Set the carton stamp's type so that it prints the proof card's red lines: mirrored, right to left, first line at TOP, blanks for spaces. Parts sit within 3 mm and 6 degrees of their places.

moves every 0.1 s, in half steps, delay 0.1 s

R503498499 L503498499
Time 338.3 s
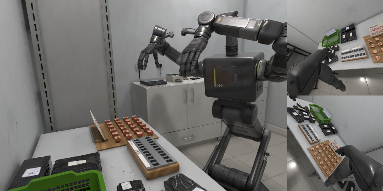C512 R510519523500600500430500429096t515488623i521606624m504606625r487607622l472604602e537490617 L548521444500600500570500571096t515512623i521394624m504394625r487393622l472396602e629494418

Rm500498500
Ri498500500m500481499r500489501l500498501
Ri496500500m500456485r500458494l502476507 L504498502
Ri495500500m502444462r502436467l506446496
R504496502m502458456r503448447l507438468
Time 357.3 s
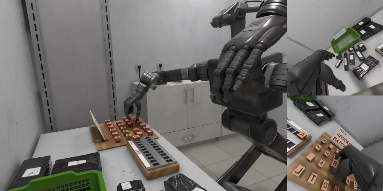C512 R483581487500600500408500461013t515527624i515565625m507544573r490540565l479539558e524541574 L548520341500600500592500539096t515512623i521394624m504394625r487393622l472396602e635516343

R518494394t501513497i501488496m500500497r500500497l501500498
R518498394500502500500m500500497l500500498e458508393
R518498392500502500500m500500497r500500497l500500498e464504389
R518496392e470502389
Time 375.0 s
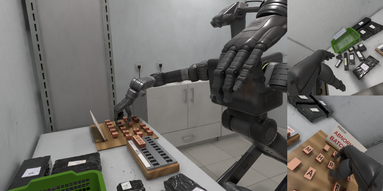C512 R469590489500600500408500461023t515521624i515573625m506543574r490541566l478539560e523544572 L548520341500600500592500539096t515512623i521394624m504394625r487393622l472396602e635516343

R502538502t501507499i501492499m500500498r500500498l501500498
R502526500t500503500i500496500m500501500r500500501l501500500
R502514500t500503500i500496500m500500501r500500501
R502500500i500497501
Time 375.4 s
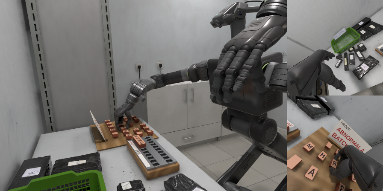C512 R469597489500600500408500461016t515525624i515568625m506544573r490540565l479539559e524547572 L548520341500600500592500539096t515512623i521394624m504394625r487393622l472396602e635516343

R502470500t500502500i500496500e496484500
R502438496t500503501i499500500e492474498
R510418478t500503500i500496499m500500499r500500499e482472484
R521420456500502500500t500508498i501491497m500500497r500500497l500500498e475478467
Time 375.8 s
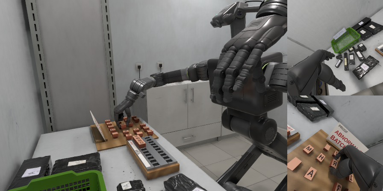C512 R469590489500600500408500461014t515526625i515567626m506543574r490541566l479539560e523544572 L548520341500600500592500539096t515512623i521394624m504394625r487393622l472396602e635516343

R534442427t501511497i502486496l500500497
R540466405m500500497r500500497
R546488393t501513497m500500497r500500497l501500497
R546494389m500500497r500500497
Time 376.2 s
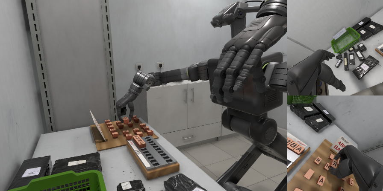C512 R476580473500600500408500462013t515527624i515565625m506543571r490540563l479539557e517542562 L548520341500600500592500539096t515512623i521394624m504394625r487393622l472396602e635515343

R548498391500502500500m500500497r500500497l501501498e466506399
R548498393m500500497r500500497l500500498e472502395
R546498393e480502394
R546498393m500500497r500501497l500500498e486502390
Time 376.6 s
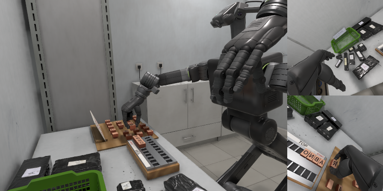C512 R485580452500600500407500463012t515527624i515565625m506543567r490540559l479540554e511544543 L548521341500600500592500539096t515512623i521394624m504394625r487393622l472396602e635516343

R546498393e494500388
R546498397498502500500m500500497l500501498e500500392
R540500413
R529504437m500501498r499501499l500501499
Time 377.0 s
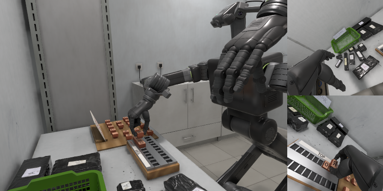C512 R494580430500600500407500463012t515527624i515565625m506543564r490541557l479540552e510544521 L548521341500600500592500539096t515512623i521394624m504394625r487393622l472396602e635516343

R515504468500500502500
hold
hold
hold
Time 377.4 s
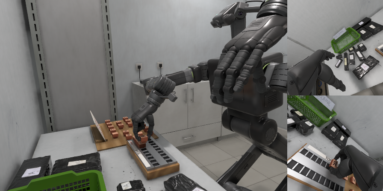C512 R497581424500600500407500464013t515527624i515565625m506544563r490542556l478541551e511544512 L548520341500600500592500539096t515512623i521394624m504394625r487393622l472396602e635516343

hold
hold
R500516502
R500532504
R500538506
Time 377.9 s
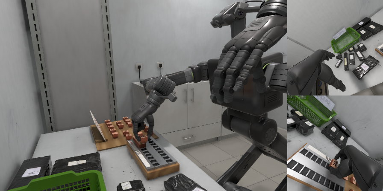C512 R497582424500600500407500463013t515527624i515565625m506544563r490542556l478541551e511545512 L548520341500600500592500539096t515512623i521394624m504394625r487393622l472396602e635516343

R500532504t501510497i501491498r500501499l500501500
R500524504t500503499i500497499r500501500
R500520504t500499500i500501500r500499500l500499500
R500512504t500498500i500501500r500499500l500499500
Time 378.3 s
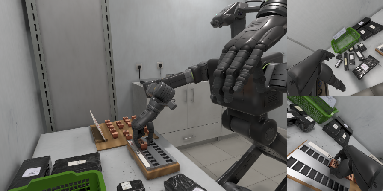C512 R497589425500600500407500463013t515527624i515565625m506544563r490543556l478542551e512549513 L548521341500600500592500539096t515512623i521394624m504394625r487393622l472396602e635516343

Rt500498500i500502500
Rt500498500i500502500
R502494502t500495500i500505500m500500502r500500501l501500501
R502476502i500505500m500499506r500499504l501498503
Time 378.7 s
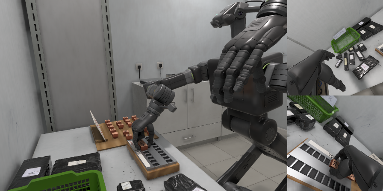C512 R497591425500600500407500463017t515524624i515568625m506544563r490541556l478541551e512550513 L548520341500600500592500539096t515512623i521394624m504394625r487393622l472396602e635516343

R500458506m500498507r500501505l501499505
R491456524500502500500t500499500i500502500m500499507r500499506e492474518
R481468548m500500506l501500502e491480540
R468484573500506500500m500501504r500499504l500500502e493490566
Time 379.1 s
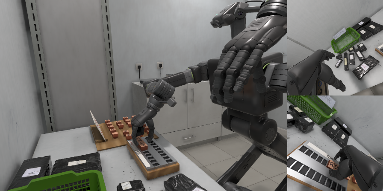C512 R496585426500600500407500464023t515520624i515572625m506543570r490541561l478539556e511547514 L548521341500600500592500539096t515512623i521394624m504394625r487393622l472396602e635516343

R462496591500508498500r500500502e496498582
R456500601500508498500r500500502l500500502e500500592
R456500601500508500500m500500501e504498592
R458500601500508500500r500500501l501500502
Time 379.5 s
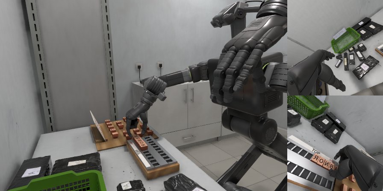C512 R489584442500600500405500468023t515520624i515573625m506543574r490540565l478539558e510546530 L548520341500600500592500539096t515512623i521394624m504394625r487393622l472396602e635516343

R460506597500508500500
R466522583500506500500
R475536563500504500500
R485530536
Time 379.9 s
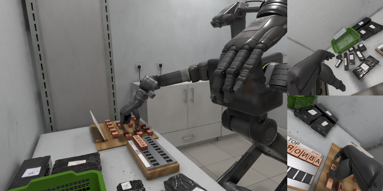C512 R480586460500600500404500473023t515520624i515573625m506543574r490540566l479539559e512546546 L548520341500600500592500539096t515512623i521394624m504394625r487393622l472396602e635516343

R494514514
R500502502
hold
hold
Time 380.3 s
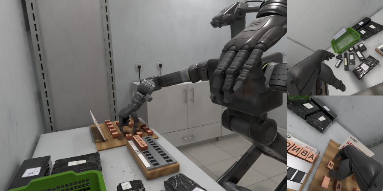C512 R478590465500600500404500473023t515520624i515573625m506543574r490540566l479539559e514548550 L548521341500600500592500539096t515512623i521394624m504394625r487393622l472396602e635516343

hold
R502516502t500501500
R502534502t501505499i501495499m500500499r500500499l500500499
R502538502t500502500i500499500m500501500r500500501l500499500
R500526502t500506500i500494500l500500501e502506498
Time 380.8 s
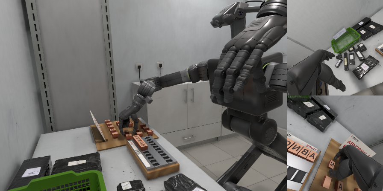C512 R478593465500600500404500473022t515521624i515572625m506543574r490540566l479539559e514549550 L548521341500600500592500539096t515512623i521394624m504394625r487393622l472396602e635516343

R500512502t500499501i500500501m500500501r500500501l500500501
R500500502t500504499i500496499m500500499r500500499l500500499
R502470500t500501500i500499500m499500500r500500499l501500500
R504440496t500504500i500496500
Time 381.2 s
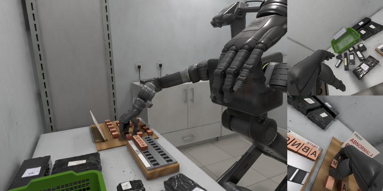C512 R478597465500600500404500473017t515524624i515569625m506544574r490540566l478539560e514550550 L548520341500600500592500539096t515512623i521394624m504394625r487393622l472396602e635516343

R510420482m500500501
R519422464500498500500t500503500i500496500
R529440439500496500500i500497499e479474440
R536468421500494500500t501507498i501493498m500500498r500500498l500500498e482484424
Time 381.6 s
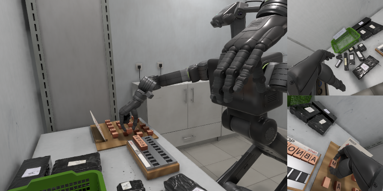C512 R480584461500600500404500473014t515527624i515567626m506544574r490540566l479539560e512546547 L548520341500600500592500539096t515512623i521394624m504394625r487393622l472396602e635516343

R540488411500494500500t501512497i502489497m500500497r500500497l500500497e486496414
R540496409500494500500t501512497m500500497e490502412
R542498411500494500500t501512497i501488497m500500497r500500497l501500497e496500412
R542498411500494500500m500500497r500500497e500500410
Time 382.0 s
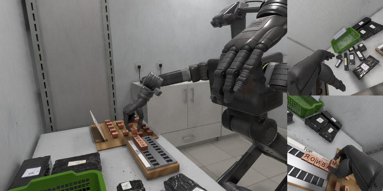C512 R487580444500600500405500469012t515528624i516566625m506544572r490540563l479539557e509544531 L548521341500600500592500539096t515512623i521394624m504394625r487393622l472396602e635516343

R542496411500494502500m500500497l501501498e506498412
R542498413498494502500m500500497r500500497l500500498e510500412
R534500427498494500500e512500428
R525506449m500500497r500501497l500500498
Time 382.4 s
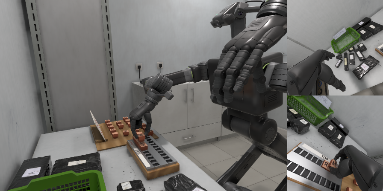C512 R496580426500600500406500465012t515528624i515566625m506544568r490540560l479540555e510543513 L548520341500600500592500539096t515512623i521394624m504394625r487393622l472396602e635516343

R513504472
R506502492m500500497l500501498
hold
Rm500501498r499501499l500501499
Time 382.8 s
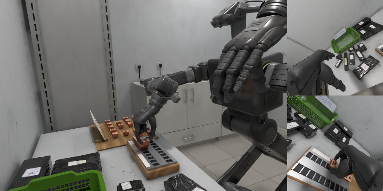C512 R499581419500600500407500464012t515528624i515566625m507544565r490541558l479540552e512544506 L548521341500600500592500539096t515512623i521394624m504394625r487393622l472396602e635516343

hold
hold
R500510504500498500500r500501499l500501499
R498524504
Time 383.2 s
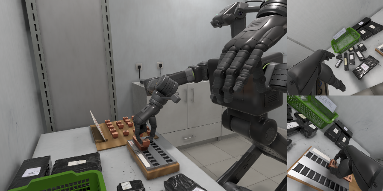C512 R499581419500600500407500464013t515528624i515566625m507545563r490542557l478541551e512544507 L548520341500600500592500539096t515512623i521394624m504394625r487393622l472396602e635516343

R498532506500498500500
R500530506t500509498i501491498
R500524504t500503499i500497499
R500518504t500499500i500501500
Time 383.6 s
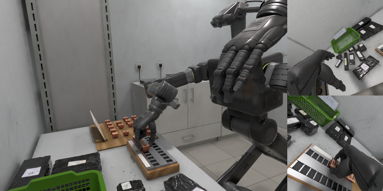C512 R499588419500600500407500463013t515528624i515566625m507545563r490542556l478542551e512547508 L548521341500600500592500539096t515512623i521394624m504394625r487393622l472396602e635516343

R500512504t500499500i500501500
R500508504t500499500i500502500
R500500502t500498500i500503500
R502494502t500495500i500505500m500500502r500499502l500499501
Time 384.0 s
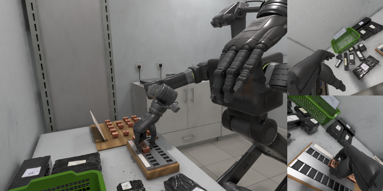C512 R499590420500600500407500463016t515525624i515568625m507545563r490542556l478542551e513549508 L548521341500600500592500539096t515512623i521394624m504394625r487393622l472396602e635516343

R502478502t500495500m500499505l500499504
R500466506i500503500m500500506r500499506l500499503
R491464526m500500506l501499505e492478520
R483472550m500500506e487482544
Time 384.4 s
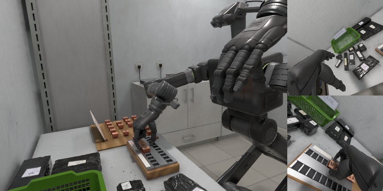C512 R499586420500600500407500463023t515521624i515572625m507544568r490541560l478540554e512547508 L548521341500600500592500539096t515512623i521394624m504394625r487393622l472396602e635516343

R470484575r500500502l500500503e486490572
R464496593500498500500m500499503r500500502l500500502
R458500605r500500502
R460500607r500500502l501500501
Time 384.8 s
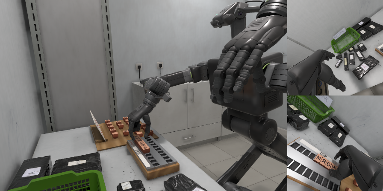C512 R492584435500600500407500462023t515520624i515573625m507543574r490541563l478540558e510545521 L548521341500600500592500539096t515512623i521394624m504394625r487393622l472396602e635516343

R460498607r500500502l501500501
R460498605e514490600
R458498605500498500500r500499501e520486600
R458496605l500499501e524486597
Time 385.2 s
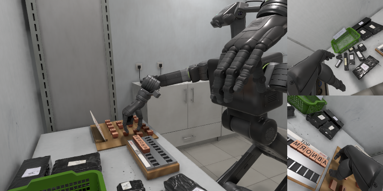C512 R484584455500600500408500462023t515520624i515573625m507543574r490541566l479540559e511545542 L548520341500600500592500539096t515512623i521394624m504394625r487393622l472396602e635516343

R458498605e530490591
R460498605e534490587
R460498605e538486583
R460500605
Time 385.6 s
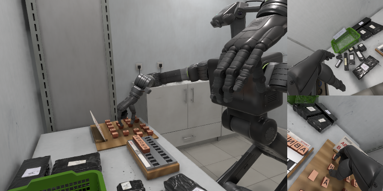C512 R475584476500600500408500461023t515520624i515573625m507543574r490540566l479539560e517543561 L548520341500600500592500539096t515512623i521394624m504394625r487393622l472396602e635516343

R458500605
R460504603
R466520585500498500500
R477536563
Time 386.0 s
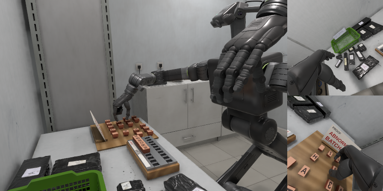C512 R466585496500600500408500461023t515520624i515573625m507543574r490540566l479539560e524540575 L548520341500600500592500539096t515512623i521394624m504394625r487393622l472396602e635516343

R487530534
R496514514
hold
hold
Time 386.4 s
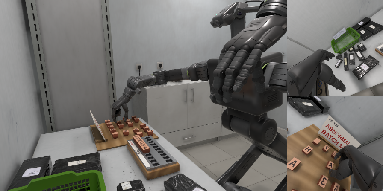C512 R464590502500600500408500460023t515520624i515573625m507543574r490540566l479539560e528541579 L548520341500600500592500539096t515512623i521394624m504394625r487393622l472396602e635516343

hold
R502518500t500502500i500498500
R502536500t500503500i500497500
R502540500t501508499i501493499m500500498r500501498l500501498
R502526500t500504500i500497500m500500501r500501500l501500500
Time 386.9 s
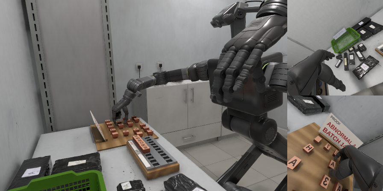C512 R464594502500600500408500460020t515522624i515571625m507543574r490540566l479539560e528542579 L548520341500600500592500539096t515512623i521394624m504394625r487393622l472396602e635516343

R502512500t500503500i500497500
R502498500t499502501i499498501r500500501l500500501
R502468500t500503500i500497500
R504440494t500504500i500495500
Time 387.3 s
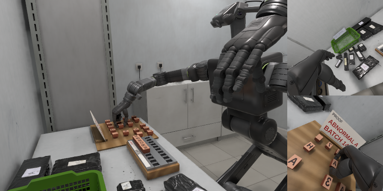C512 R464596502500600500408500460014t515526624i515568626m507543575r490541566l479539559e528544579 L548520341500600500592500539096t515512623i521394624m504394625r487393622l472396602e635516343

R510420478t500503499i500496499m500501499e486474490
R521420454t500508498i501492498m500500498r500500498l501500498e476476477
R532440425500502500500t501512497i502488497m500500497r500500497
R542470403t501513497i502488497m500500497l501500497
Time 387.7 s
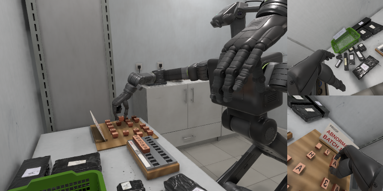C512 R466582496500600500408500461013t515527624i515566625m507543573r490541565l479539559e526539577 L548520341500600500592500539096t515512623i521394624m504394625r487393622l472396602e635516343

R546488389t501513497i502487497m500500497r500500497
R547494387m500500497r500500497l501500498
R546498389m500500497l500500498e458508413
R548498391500502500500m500500497r500500497l500500498e460504405
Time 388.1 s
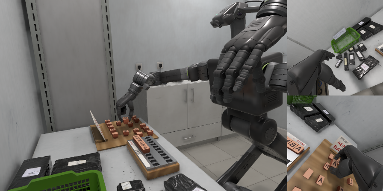C512 R475580474500600500408500461012t515528624i515566626m507543569r490540561l479539556e517542563 L548521341500600500592500539096t515512623i521394624m504394625r487393622l472396602e635516343

R548498391e466504399
R546498389m500500497r500501497l500501498e472508393
R546498389e478506389
R546498391m500500497r500501498l500501498e486504388
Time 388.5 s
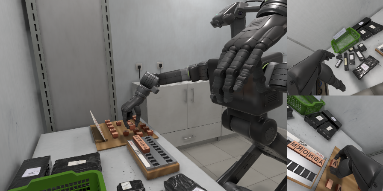C512 R485580452500600500407500462012t515528624i515566626m507544566r490541559l479540553e511542544 L548520341500600500592500539096t515512623i521394624m504394625r487393622l472396602e635516343

R548498391e493502386
R546496391500502502500t502513496m500501498r499501498l500501499e501500384
R546498391e509500382
R546498393498502500500e517496386
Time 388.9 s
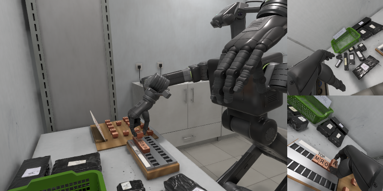C512 R494580430500600501407500463012t515528624i515566626m507544563r490542557l478541552e509543521 L548521341500600500592500539096t515512623i521394624m504394625r487393622l472396602e635516343

R538502413
R529504435
R515504466
hold
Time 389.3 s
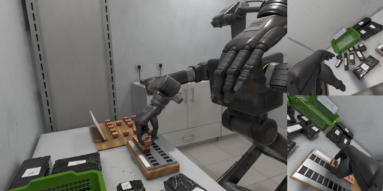C512 R501581414500600500407500463012t516528624i515566626m507545563r490542556l478541551e513543503 L548521341500600500592500539096t515512623i521394624m504394625r487393622l472396602e635516343

R500500502
hold
hold
R502498502
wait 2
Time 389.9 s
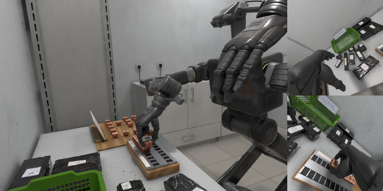C512 R501581413500600500407500463012t516528624i515566626m507545563r490542556l478541551e513543501 L548521341500600500592500539096t515512623i521394624m504394625r487393622l472396602e635516343

hold
R500498504
hold
hold
R502496504
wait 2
R500514504
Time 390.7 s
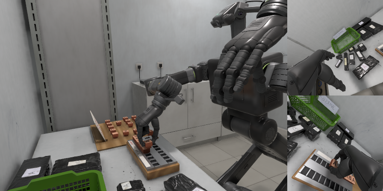C512 R502581413500600500407500463012t516528624i515566626m507545563r490542556l478541551e513543502 L548521341500600500592500539096t515512623i521394624m504394625r487393622l472396602e635516343

R500530506500498500500
R500538506
R500532506t500509498i501490497r500501500
R500526504t500503499i500497499
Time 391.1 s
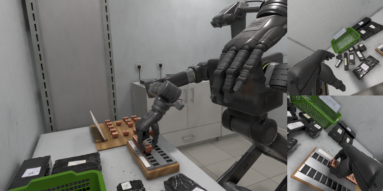C512 R501587414500600500407500463012t516528624i515566626m507545563r490542556l478541551e514546502 L548521341500600500592500539096t515512623i521394624m504394625r487393622l472396602e635516343

R500518504t500499500i500501500r500499500
R502512502t500499500i500501500r500499500
Rt500498500i500502500
Rt500498500i500502500
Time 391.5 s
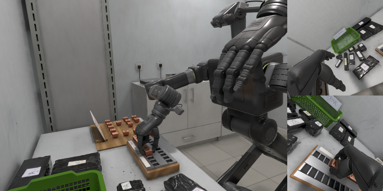C512 R501591414500600500407500463015t515526624i515568626m507545563r490542556l478541552e514548503 L548521341500600500592500539096t515512623i521394624m504394625r487393622l472396602e635516343

R500494502t500494500i500507500m500500502r500500501l500499501
R500476504t500495500i500507500m500499506r500499502l500499504
R502458508m500498507r500499506l500499503e494474502
R503456530i500501500m499499507r500499504l501498504
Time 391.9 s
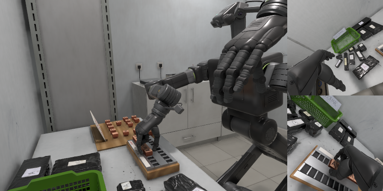C512 R501588414500600500407500463023t515521624i515574626m507544567r490541558l478540554e514548503 L548521341500600500592500539096t515512623i521394624m504394625r487393622l472396602e635516343

R505468556i500499500m499500505r500500503l501498503
R506486588r500500502l501499503
R508496610m500500502r500500502
R509500622i500499500r500500502l501500502e490504610
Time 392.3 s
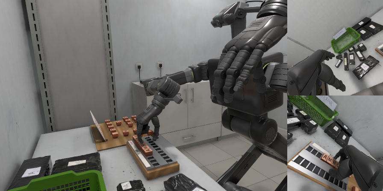C512 R502583427500600500407500463023t515520624i515574626m506543573r490540563l479539557e511545512 L548521341500600500592500539096t515512623i521394624m504394625r487393622l472396602e635516343

R509500624r500500502e497498616
R509498624m500501501r500500502l500500501
R509498622r500500502
R509500624502502500500
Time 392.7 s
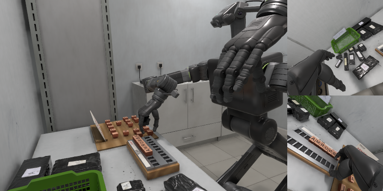C512 R503584450500600499407500463023t515520624i515574626m506543574r490540565l479538559e510546535 L548520341500600500592500539096t515512623i521394624m504394625r487393622l472396602e635516343

R507506618
R508522600
R506536574e534500581
R503532542e521500544
